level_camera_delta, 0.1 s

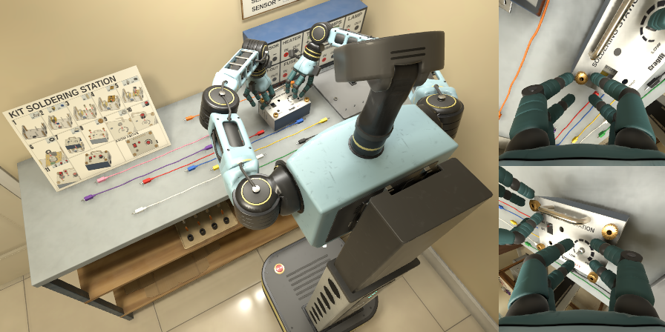R 122 870 882, -37 87 -34, 64 50 59, 23, tips 19 -19 131, 19 20 131, -19 20 131, -19 -19 131. L -6 876 846, 5 100 -1, 86 -5 -51, 22, tips 19 19 131, 19 -19 131, -19 -18 131, -19 19 131. Base. Camera 963, -4 84 54, 100 5 0

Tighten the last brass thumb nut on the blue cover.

R500514500499499500519i500518504m500528503r500501500 L505502499496458497499t500500500i500500500m500500500r500500500 B500500500
